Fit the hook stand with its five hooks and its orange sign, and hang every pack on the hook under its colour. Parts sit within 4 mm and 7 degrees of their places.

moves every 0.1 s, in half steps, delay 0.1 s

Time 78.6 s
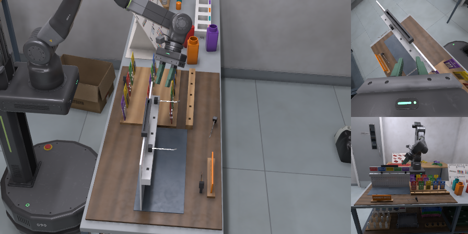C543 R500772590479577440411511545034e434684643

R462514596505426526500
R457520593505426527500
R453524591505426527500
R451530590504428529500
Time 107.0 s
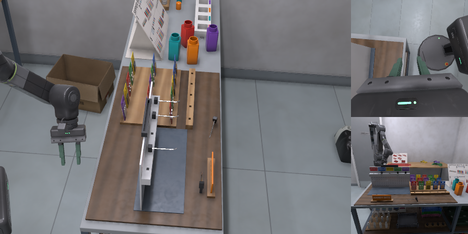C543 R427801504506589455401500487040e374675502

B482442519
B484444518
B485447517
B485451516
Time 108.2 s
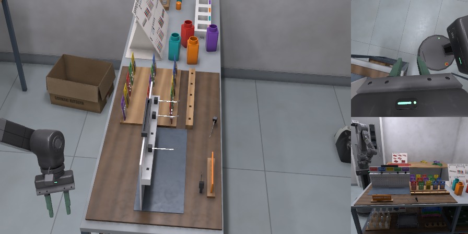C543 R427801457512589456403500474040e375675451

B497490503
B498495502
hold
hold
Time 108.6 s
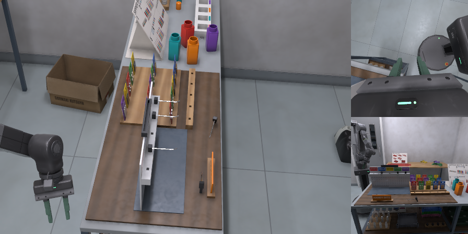C543 R427801454512589456404500473040e375675449

hold
hold
hold
B500498501
B501495504
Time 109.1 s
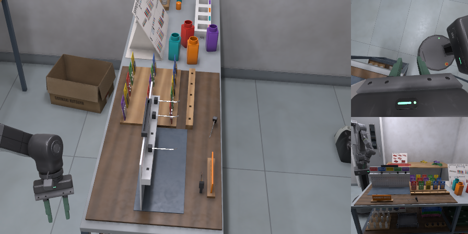C543 R427801454512589456404500473040e375675448

B502492507
B503488509
B504484511
B505481514
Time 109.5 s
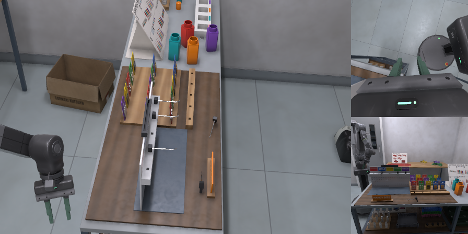C543 R429801453513589457404500471040e378675446

B506478516
B507474519
B508471521
B509468524
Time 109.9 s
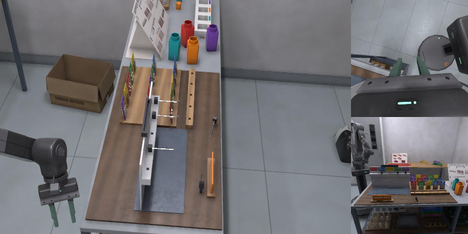C543 R434801450516589457406500466040e383675439

B510465526
B511462528
B511459531
B512456533
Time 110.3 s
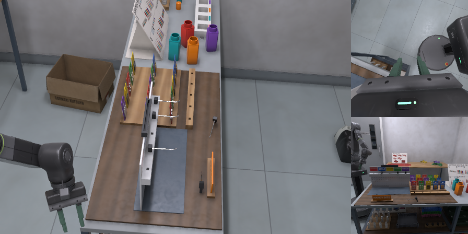C543 R442801445519589459409500459040e393675431

B513454535
B514451536
B515448538
B516446541
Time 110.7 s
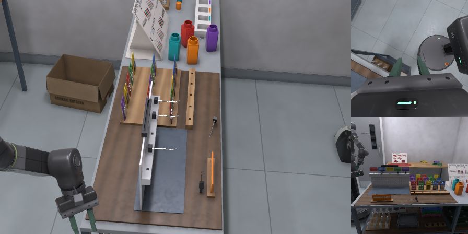C543 R452801441523589461414500449040e406675421

B517444543
B517442544
B517439545
B518437546
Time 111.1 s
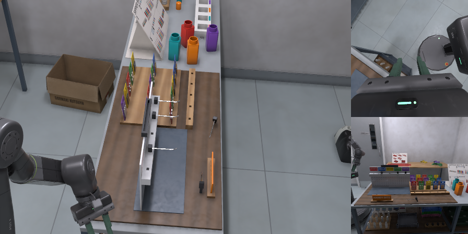C543 R466801437528589464421500438040e422675411

B519436548
B520435549
B520433550
B521432551
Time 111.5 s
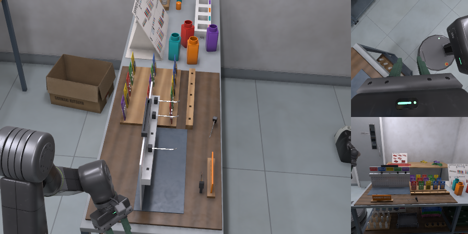C543 R482801435533589469431500427040e443675403

B521431553
B521429553
B521428553
B522428554
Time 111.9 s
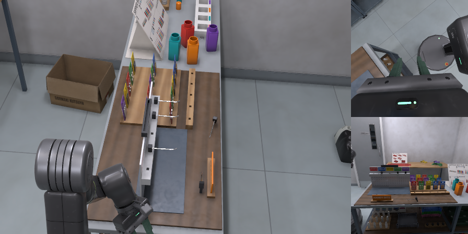C543 R499801436538589475444500417040e466675397

B523428555
B522427555
B522427555
B522427554
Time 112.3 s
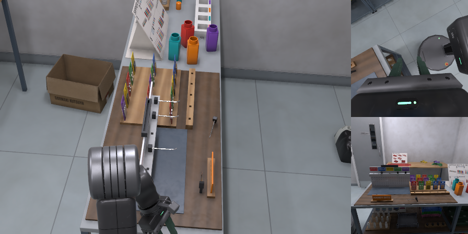C543 R516801439541589481458500409040e490675396

B522428554
B522428554
B522428554
B522429554
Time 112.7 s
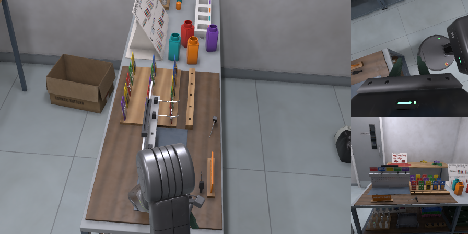C543 R533801445544589488474500403040e514675398

B521430553
B521430552
B520431551
B520433551
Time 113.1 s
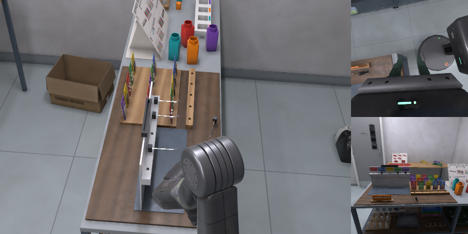C543 R548801454545589496490500401040e537675404

B520435550
B519436548
B518438546
B518440545
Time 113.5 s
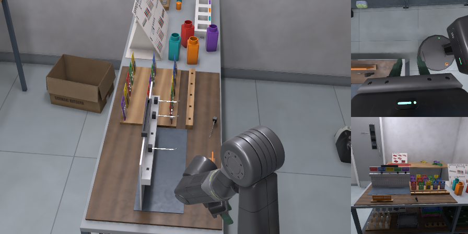C543 R561801464545589502505500400040e556675413

B517441544
B516443542
B516446540
B515449539
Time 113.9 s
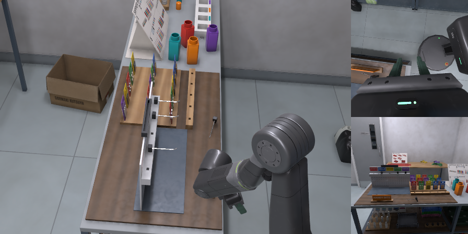C543 R571801474544589508518500402040e573675423

B514451537
B513453535
B513456533
B512459530
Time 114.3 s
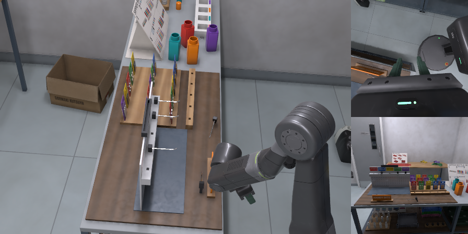C543 R577801484543589513529500404040e585675433

B510462528
B509465526
B509468524
B508472521
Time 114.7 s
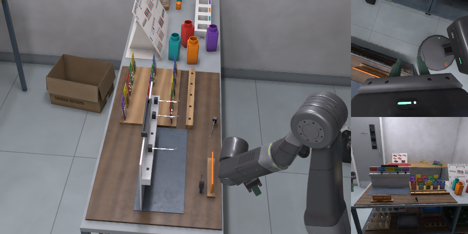C543 R582801491542589517536500407040e593675441

B507475519
B506478517
B505481514
B504485511
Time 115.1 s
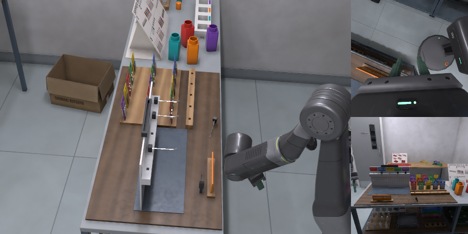C543 R585801497541589519542500409040e598675447

B503488509
B502491506
B501495504
hold
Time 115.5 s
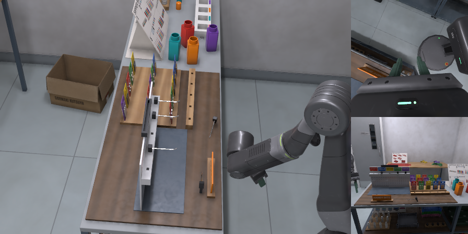C543 R586801499541589520544500410040e600675449

hold
hold
hold
hold
B501498501
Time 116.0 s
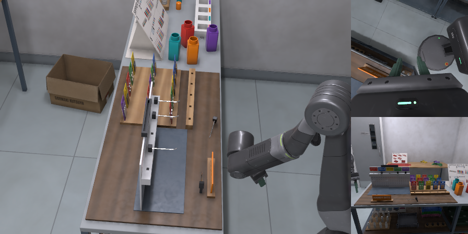C543 R586801499541589520544500410040e600675449

B503494504
B505489508
B508484511
B511478514
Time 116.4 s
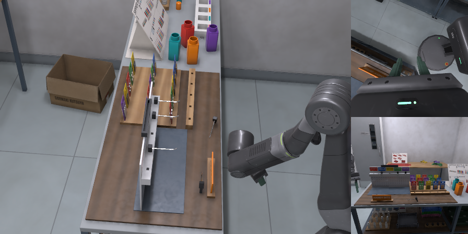C543 R586801501540589521545500411040e602675452

B513473518
B516469521
B518465524
B521460527
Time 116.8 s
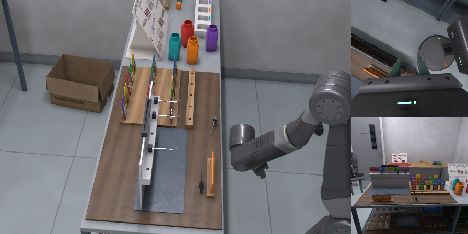C543 R587800510539589523550500414040e606675463

B523456530
B525452532
B526449535
B528446537
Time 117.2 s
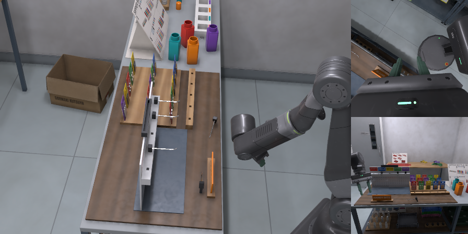C543 R588801525537589527558500419040e611675481

B530444539
B531441540
B532439542
B533437543
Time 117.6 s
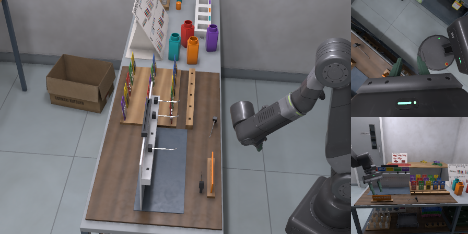C543 R587801544533589531568500426040e615675503

B534436544
B535436544
B535435545
B535435545
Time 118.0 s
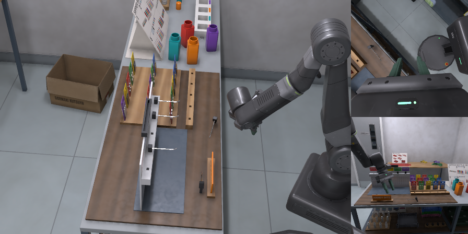C543 R583801564529589535577500436040e617675528

B534436544
B534437543
B533438542
B532439541
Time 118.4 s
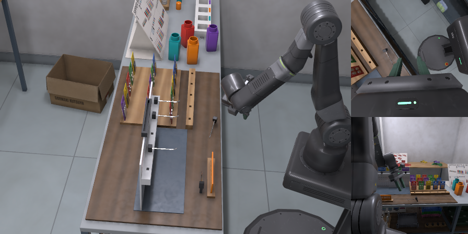C543 R576801584524589539585500447040e614675552

B531442540
B529444539
B528447537
B526450534
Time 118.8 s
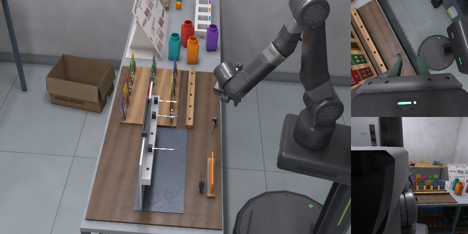C543 R568801601519589541591500458040e610675573

B524454531
B522457529
B520461526
B517466523
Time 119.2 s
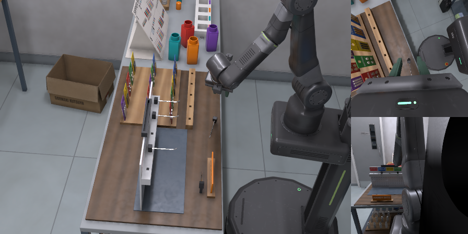C543 R560801613515589543594500466040e605675589

B515471520
B513475517
B510480514
B507485510
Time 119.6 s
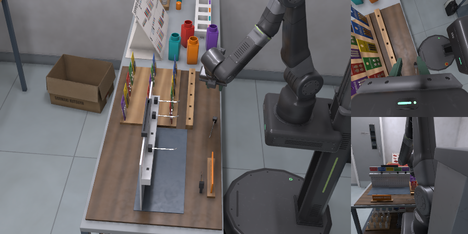C543 R554801621513589543596500472040e601675598

B504491506
B502496503
hold
hold
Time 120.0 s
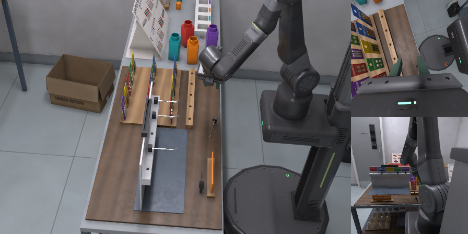C543 R553801623512589544596500473040e600675600

hold
hold
R504514489502500500500
R507530475504500499500
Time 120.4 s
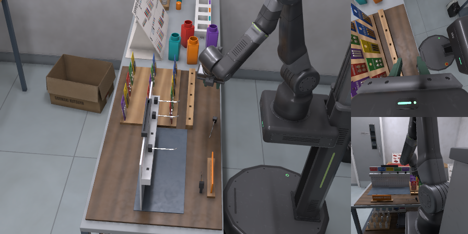C543 R553802621512589544596500473040e599675599

R508546461504500499500
R510558451504500499500
R513564445507498497500
R511562447507498497500
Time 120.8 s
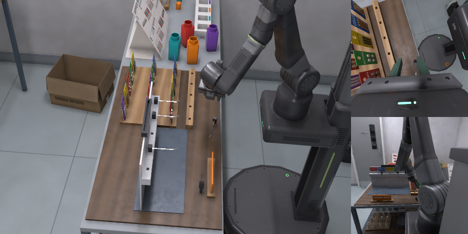C543 R555814611513586549597500474040e589682588

R509548457504500499500
R508534471502500500500
R506522483502500500500
R504514489
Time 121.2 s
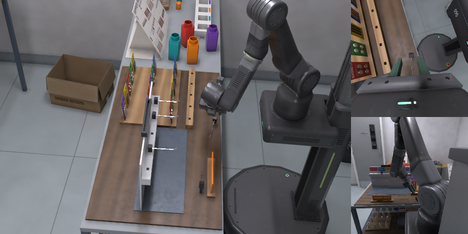C543 R556822604513585552597500474040e583688579

R503508495
R502504498
hold
hold
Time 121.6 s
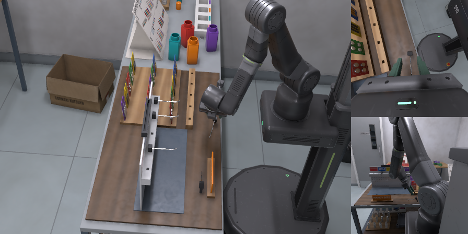C543 R557824603513585551597500474040e583689578

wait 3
R506516511500504500500
R510534522500506500500
R510544531498506500500
R510544531
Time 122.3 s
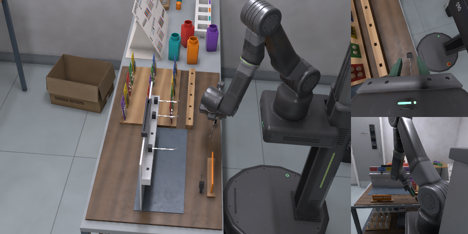C543 R558830607515585551596500471040e577693577

R509540526
R508532520500500500500
R506516511
hold
